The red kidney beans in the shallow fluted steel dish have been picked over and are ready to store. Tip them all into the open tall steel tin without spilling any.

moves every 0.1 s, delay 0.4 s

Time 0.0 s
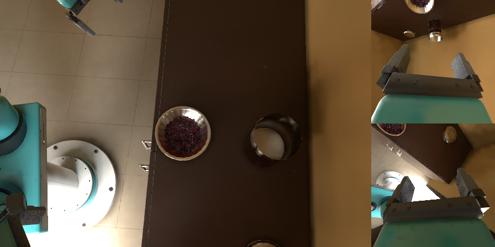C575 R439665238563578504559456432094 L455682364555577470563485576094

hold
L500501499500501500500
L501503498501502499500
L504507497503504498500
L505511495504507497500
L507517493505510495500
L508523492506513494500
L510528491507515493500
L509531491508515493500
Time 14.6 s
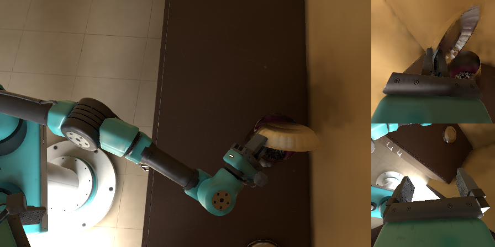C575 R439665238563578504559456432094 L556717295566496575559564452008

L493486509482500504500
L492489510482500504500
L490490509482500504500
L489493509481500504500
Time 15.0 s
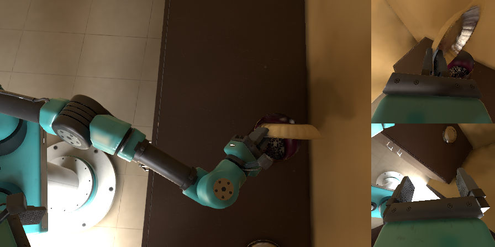C575 R439665238563578504559456432094 L554709298565518574557553437008

L488494510481501504500
L488496511482501505500
L486498512482501505500
L486501511482501505500
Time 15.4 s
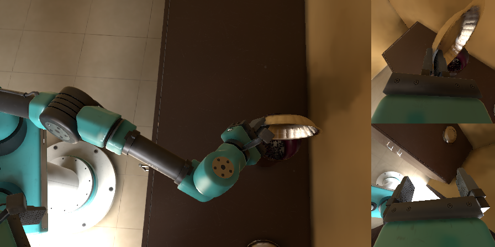C575 R439665238563578504559456432094 L551704302563542566554537425008

L485503512481502505500
L484505512481502505500
L483506512482502504500
L483509511481502504500
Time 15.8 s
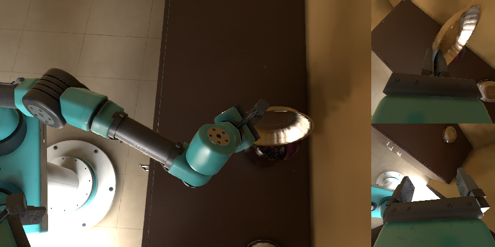C575 R439665238563578504559456432094 L545703306559563551551519416008

L482511511481502503500
L482513510481502503500
L481514510481502503500
L481516509481502502500
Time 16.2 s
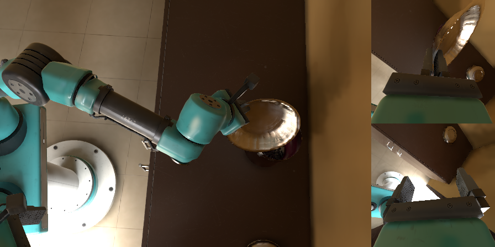C575 R439665238563578504559456432094 L539705311555578529548499412008

L479518510481502502500
L479520509481501502500
L479521508481501502500
L478523506481501501500
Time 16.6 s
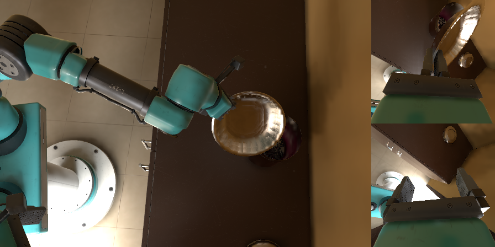C575 R439665238563578504559456432094 L531710316551586504546476415008

L476527507481500501500
L473530507481500501500
L471535507482501501500
L468540507484501501500
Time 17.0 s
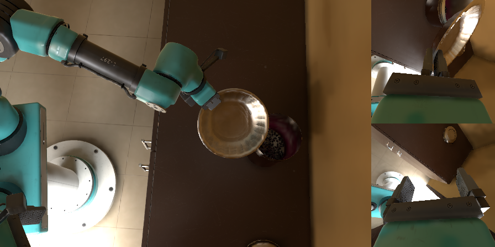C575 R439665238563578504559456432094 L522719320549585479546454424008

L468543507489500501500
L469544507494500501500
L472546507
L474549507
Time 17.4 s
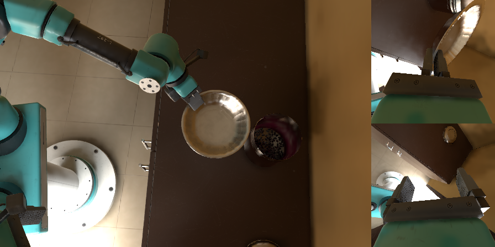C575 R439665238563578504559456432094 L510732323548576456546436439008

L479551505
L483552505
L488549504499501500500
L492542502
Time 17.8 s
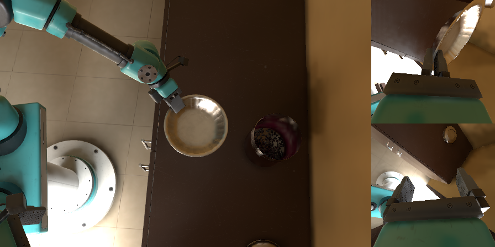C575 R439665238563578504559456432094 L497751326547571448547430447008

L495534501
L497526501
L499519501
L500513500
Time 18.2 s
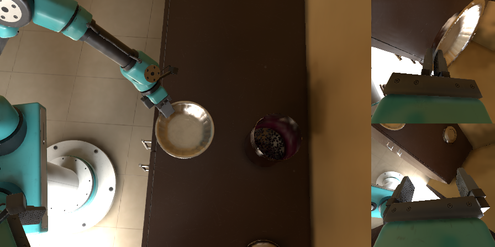C575 R439665238563578504559456432094 L489773328547571448547430447008

L500508500
L500505500
L500502500
hold
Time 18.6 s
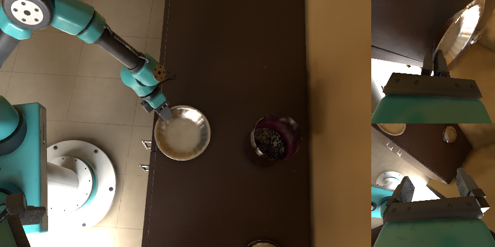C575 R439665238563578504559456432094 L487785329546571448547430446008

hold
L500500500500500500500
hold
hold
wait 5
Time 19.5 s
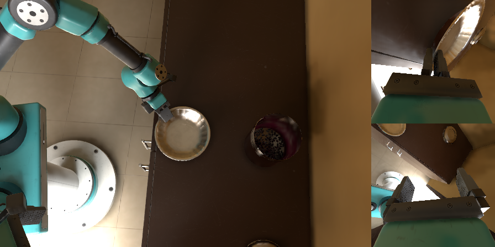C575 R439665238563578504559456432094 L487787328546571447547430447008

L500500500500500500512
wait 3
L500500500500500500516
L502499498
L503497498
L500494501
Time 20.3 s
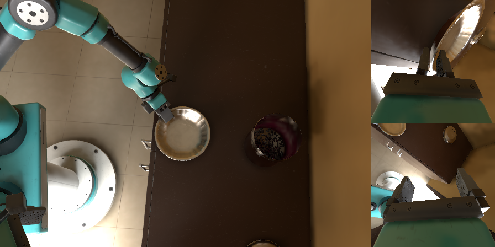C575 R439665238563578504559456432094 L487787328546571447547430447020

L495489505
L490482510
L486475514501500500516
L484467518
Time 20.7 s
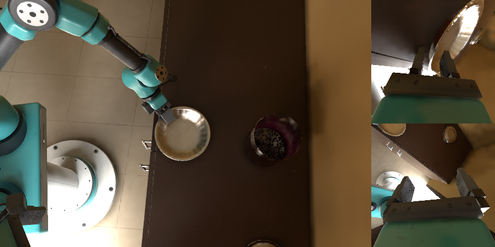C575 R439665238563578504559456432094 L488787328546571447547430447036

L482462519500500500540
L482458520500500500540
L483458519500500501538
L485462516
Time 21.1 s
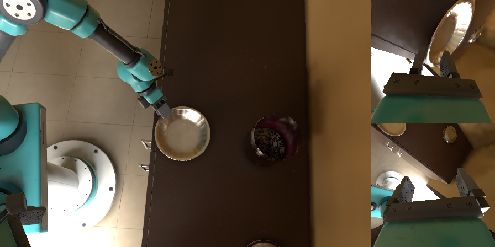C575 R439665238563578504559456432094 L484780332547571447547430447038

L488467513
L493478508
L496487505
L498494503
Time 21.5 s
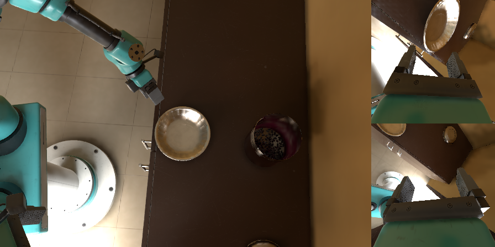C575 R439665238563578504559456432094 L477762340547571447547430447074

hold
hold
hold
hold
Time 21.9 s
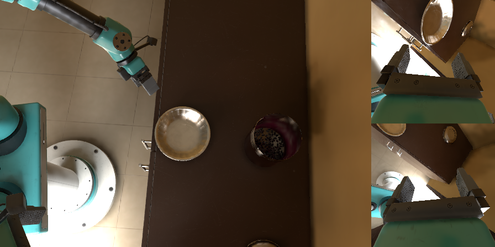C575 R439665238563578504559456432094 L473752345546571447548430447094

hold
hold
hold
hold
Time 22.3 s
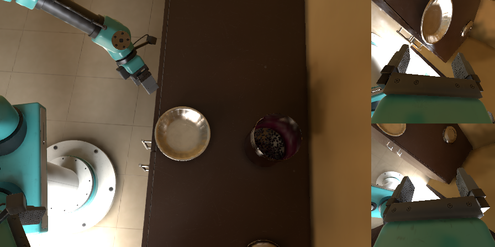C575 R439665238563578504559456432094 L473751345546571447547430447094

hold
hold
hold
hold
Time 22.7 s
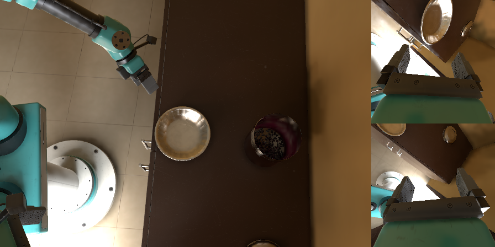C575 R439665238563578504559456432094 L473751345546571447547430447094

done
